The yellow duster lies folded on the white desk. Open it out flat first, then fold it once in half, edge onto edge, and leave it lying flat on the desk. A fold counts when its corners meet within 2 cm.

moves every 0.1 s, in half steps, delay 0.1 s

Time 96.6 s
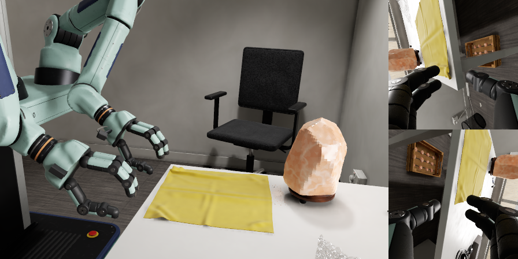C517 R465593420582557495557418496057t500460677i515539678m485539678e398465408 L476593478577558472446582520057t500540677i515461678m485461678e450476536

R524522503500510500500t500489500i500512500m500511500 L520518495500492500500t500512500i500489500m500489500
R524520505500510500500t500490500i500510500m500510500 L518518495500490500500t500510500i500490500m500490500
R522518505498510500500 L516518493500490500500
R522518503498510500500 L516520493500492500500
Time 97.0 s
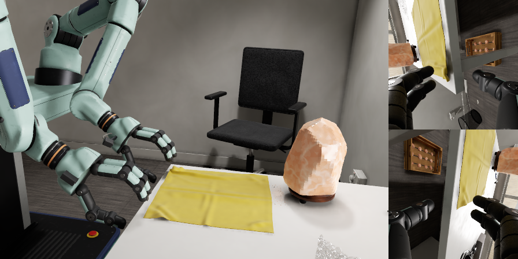C517 R469597421581557490557418493077t500449677i515549678m485549678e404470408 L480596477578558477445582517077t500551677i515451678m485451678e450481534

R520520505500510500500 L516520495500492500500
R516520505i500501500 L514520497500494500500
R512520503 L510520498500496500500
R512518499500502500500 L510518500
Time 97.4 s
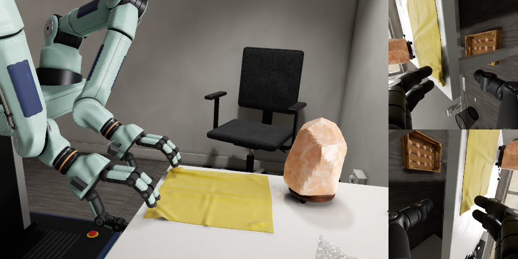C517 R473601421581557486557418491079t500448677i515550678m485550678e408475409 L483601477579558481444582514079t500552677i515450678m485450678e450485531

R510518500 L508518500
R506516502 L504516500
R502514500 L500514500
R498512500 L500512500e506514502
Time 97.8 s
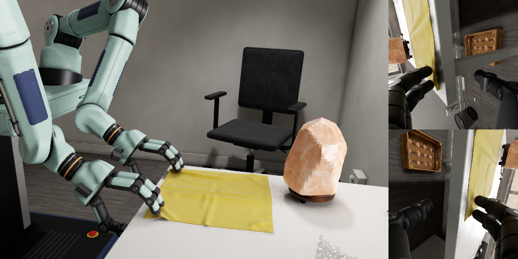C517 R475605421581557486556418490079t500448677i515550678m485550678e410479408 L484605477580558481444582514079t500552677i515450678m485450678e450489531

R498508500 L500510500
R500504500
hold
hold
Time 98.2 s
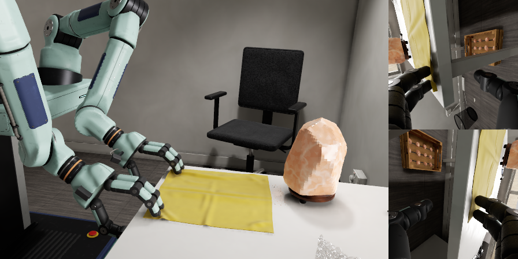C517 R474606421581557486556418490081t500448677i515551678m485552678e410480408 L484606477580557481444582514081t500552677i515448678m485448678e451490531

Rm500499500 L500502500i500501500m500501500
R496500502t500504500i500496500m500496500 L496500500t500496500i500504500m500504500
R490498502t500505500i500495500m500495500 L492498502t500495500i500505500m500505500
R488496503t500505500 L490496502t500495500
R488494501t500505500i500495500m500495500 L490494502t500495500i500505500m500505500
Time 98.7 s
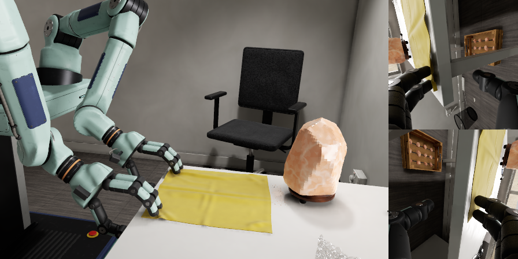C517 R472605422581557486556418490074t500453677i515548678m485549678e409480408 L482605477580557481444582514074t500547677i515451678m485451678e450489531

R488494501t500505500i500495500m500495500 L490496502t500495500i500505500m500505500
R488494503t500505500i500495500m500495500 L490496502t500495500i500505500m500505500
R488494503t500505500i500495500m500495500 L490494502t500495500i500505500m500505500
R488494503t500505500i500495500m500495500 L492494502t500495500i500505500m500505500
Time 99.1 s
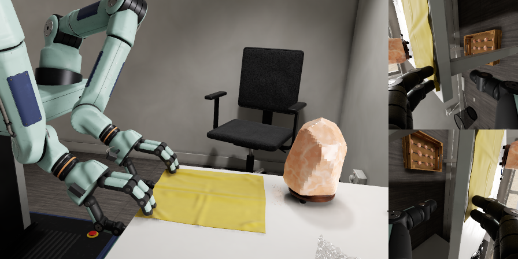C517 R470604422581557486556418490064t500458677i515544678m485544678e408479407 L481604477579557480444582514065t500542677i515455678m485455678e450488530

R488496503t500505500i500495500m500495500 L492494502t500495500i500505500m500505500
R488496503t500505500i500495500m500495500 L492494502t500495500i500505500m500505500
R488494503t500505500i500495500m500495500 L490494502t500495500i500506500m500505500
R488494503t500505500i500495500m500495500 L490494502t500494500i500506500m500505500
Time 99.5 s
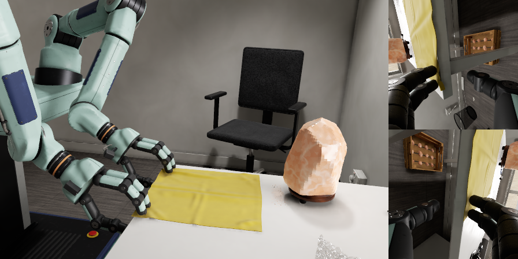C517 R467603422581557486557418490053t500464677i515539678m485539678e407478407 L479603478579558481444582514054t500536677i515461679m485460678e449487530

R488494503t500505500i500495500m500495500 L492494502t500494500i500506500m500505500
R490494502t500505500i500495500m500495500 L492496502t500494500i500506500m500505500
R496494500t500505500i500495500m500495500 L496496502t500494500i500506500m500506500
R500496500t500505500i500495500m500495500 L500494500t500494500i500506500m500506500
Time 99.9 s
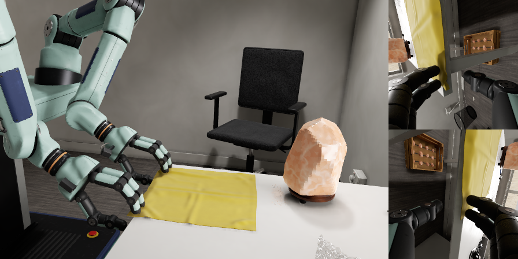C517 R466602423581557486556418490040t500470677i515532678m485533678e406477406 L477602478580557481444582514039t500528677i515468679m485467678e448486529

R504496500t500505500i500495500m500495500 L504494500t500494500i500506500m500506500
R504494500t500505500i500495500m500495500 L504496500t500495500i500506500m500506500
R504494500t500505500i500495500m500494500 L504496500t500495500i500506500m500506500
R504494500t500505500i500495500m500495500 L504496500t500495500i500507500m500506500
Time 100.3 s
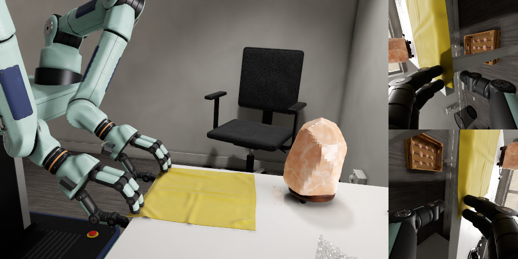C517 R466601423581557486557418490030t500476677i515527678m485528678e405476407 L478601478579557481444582514028t500523677i515473679m485472678e448484530

R504494500t500505500i500495500m500495500 L504496500t500495500i500507500m500506500
R504494500t500505500i500495500m500494500 L504494500t500495500i500507499m500506500
R504492500t500505500i500495500m500494500 L504492500t500495500i500507499m500506500
R504488500t500505500i500495500m500494500 L504490500t500495500i500507499m500506499e506494510
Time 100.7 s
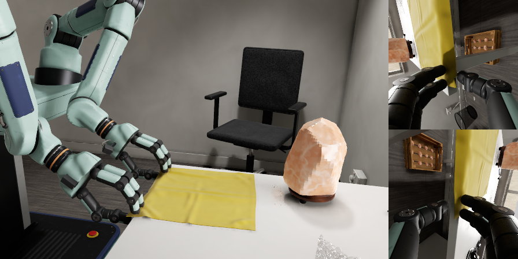C517 R467599422581557486556418490016t500482677i515521678m485521678e405474407 L479599478579558481444582514014t500516677i515480678m485479679e448483530

R504486500t500505500i500495500m500494500 L504486500t500495500i500506500m500506500
R504486500t500505500i500495500m500494500 L504484500t500495500i500505500m500506500
R504486500t500505500i500495500m500494500 L504486498t500495500i500505500m500505500
R502486498t500505500i500495500m500494500 L502488498t500495500i500506500m500506500
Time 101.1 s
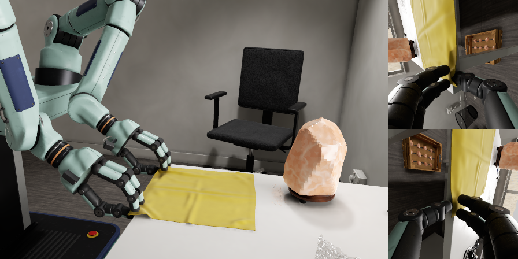C517 R468596422581557486556418490006t500488677i515516678m485515678e405471408 L480596478579558481444582514003t500511677i515486678m485485679e449481532

R502490500t500505500i500495500m500494500 L502490498t500495500i500506500m500506500
R502496500t500505500i500494500m500494500 L502494500t500495500i500506500m500506500
Rt500505500i500494500m500494500 L502498500i500506500m500506500
Rt500504500i500494500m500494500 Li500507499m500507499
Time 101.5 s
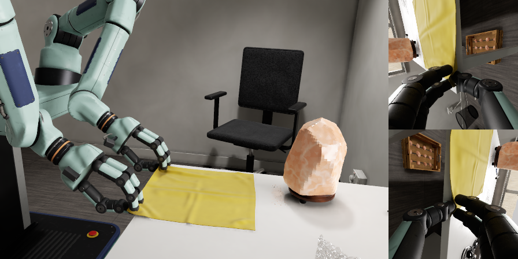C517 R468595422581557486557418490000t500493677i515510679m485509679e404470409 L480595478579558481444582514000t500507678i515491679m485490679e449480533

Ri500494500m500493499 Li500507499m500507499
Rt500502499i500493499 Lt500493497i500506497m500505497
Rt500507497i500495498m500494497 Lt500489495i500508496m500508496
Rt500511495i500492496m500491496 Lt500486493i500511495m500510495
Rt500514494i500491495m500489495
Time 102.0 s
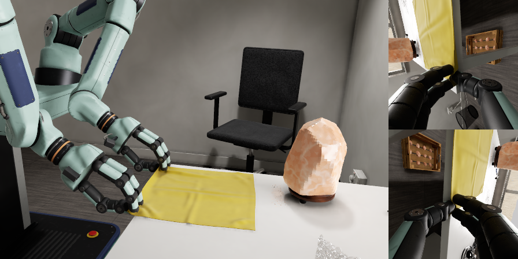C517 R468595422581557486556418490000t500493678i515508679m485507679e404470409 L480595478579558481444582514000t500507677i515492679m485492679e449480533

hold
Lt500487494
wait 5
R506480500500498500500 L506480498500502500500
R512460495 L512460495
R516446495500498500500 L514446493498502500500
R514442493500498502500 L516442493500502502500e504458532
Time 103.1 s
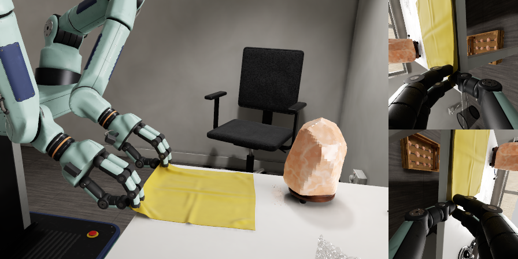C517 R470589422581557487556418491000t500493678i515508679m485507679e402462412 L482589477579557480444582514000t500507677i515492679m485492679e449474536

R516430491 L516432491e502450536
R515420489500500504500 L516422491500500504500e496444538
R515416489500500506500 L513416489500500504500e492440540
R515416489 L515416489502500504500e490442541
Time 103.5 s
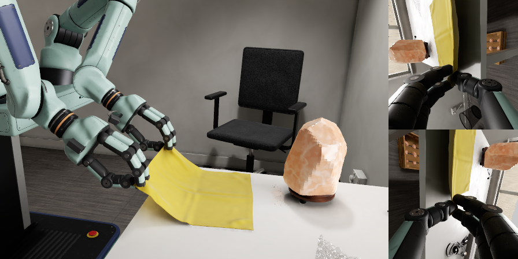C517 R473574420580559487558419491000t500493678i515508679m485507679e393445420 L485574475578559479443581515000t500507677i515492679m485492679e448463544

R513414489500500504500 L515414489502500504500e488446539
R511414489502500504500 L511414489500500504500e486448539
R508414492502500504500 L508416494500500504500e484450537
R504418494500500504500 L504418494502500504500e482454533
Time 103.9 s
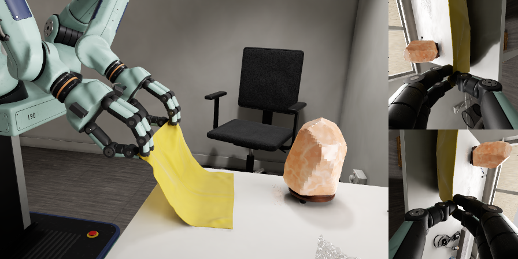C517 R476556417578562488561421490000t500493678i515508679m485507679e381432429 L487556473576562479440579516000t500507677i515492679m485492679e445451552

R502418494500500504500 L502418492e479458531
R502420494500500504500 L502420494500500504500e479462529
R502430494 L502430496e483468527
R502444496500500502500 L502442498e487476521
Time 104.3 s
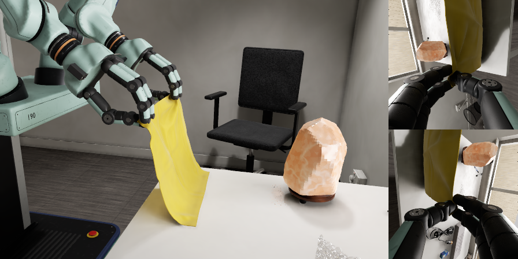C517 R476537416576564488563423490000t500493678i515508679m485507679e368424437 L488537471574564480438577516000t500507677i515492679m485492679e441443559

R502454498 L500454498
R500460500 L500460498
R500476500 L500478500
hold
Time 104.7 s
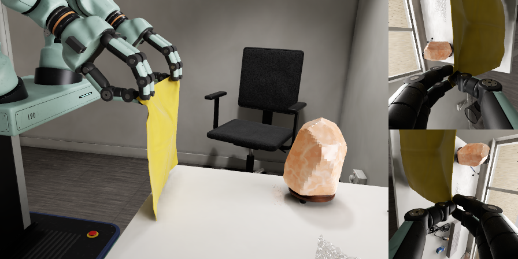C517 R476529416576564488564423490000t500493678i515508679m485507679e363421440 L488529471574564480438577516000t500507677i515492679m485492679e439439562

hold
L500500500
hold
hold
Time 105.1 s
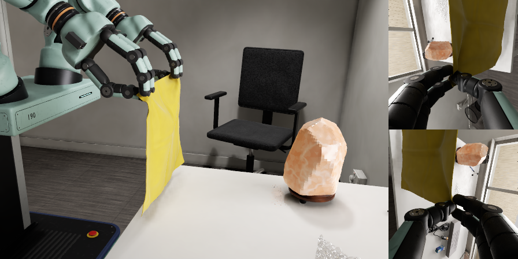C517 R476529416576564488564423490000t500493678i515508679m485507679e363421440 L488529471574564480438577516000t500507677i515492679m485492679e439439562

hold
hold
hold
hold
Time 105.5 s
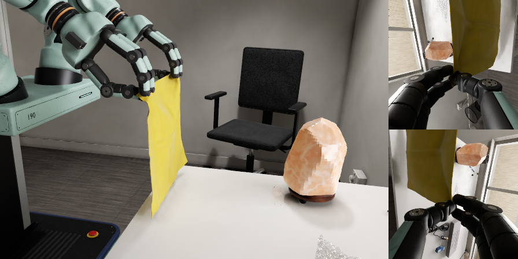C517 R476529416576564488564423490000t500493678i515508679m485507679e363421440 L488529471574564480438577516000t500507677i515492679m485492679e439439562

hold
hold
hold
hold
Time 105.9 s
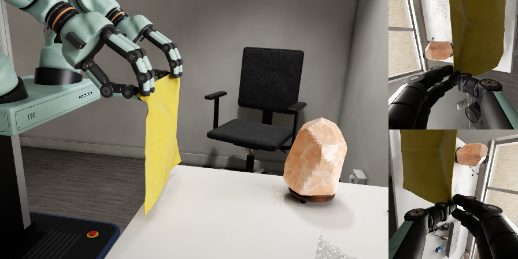C517 R476529416576564488564423490000t500493678i515508679m485507679e363421440 L488529471574564480438577516000t500507677i515492679m485492679e439439562

hold
hold
hold
hold
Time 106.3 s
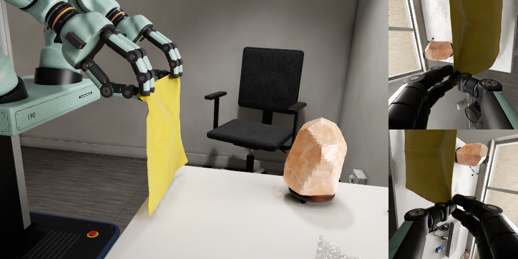C517 R476529416576564488564423490000t500493678i515508679m485507679e363421440 L488529471574564480438577516000t500507677i515492679m485492679e439439562

hold
hold
hold
hold
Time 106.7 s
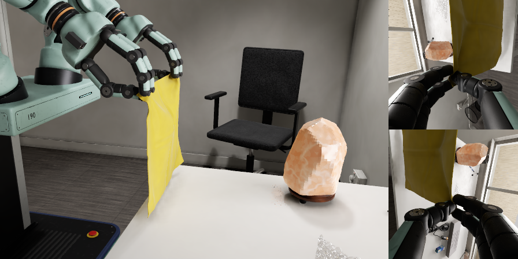C517 R476529416576564488564423490000t500493678i515508679m485507679e363421440 L488529471574564480438577516000t500507677i515492679m485492679e439439562

hold
hold
hold
hold
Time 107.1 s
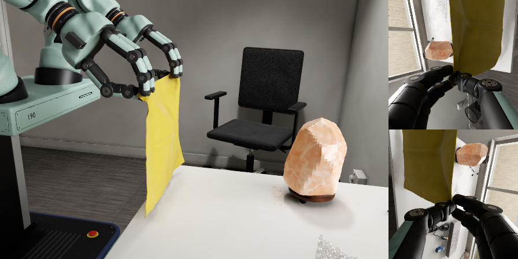C517 R476529416576564488564423490000t500493678i515508679m485507679e363421440 L488529471574564480438577516000t500507677i515492679m485492679e439439562

hold
hold
hold
hold
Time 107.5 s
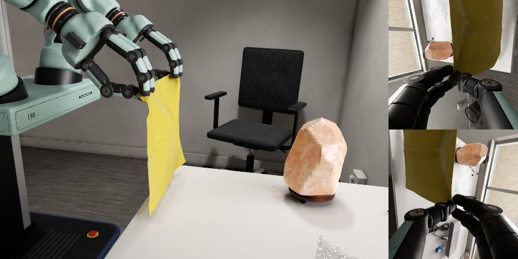C517 R476529416576564488564423490000t500493678i515508679m485507679e363421440 L488529471574564480438577516000t500507677i515492679m485492679e439439562

hold
hold
hold
hold
hold
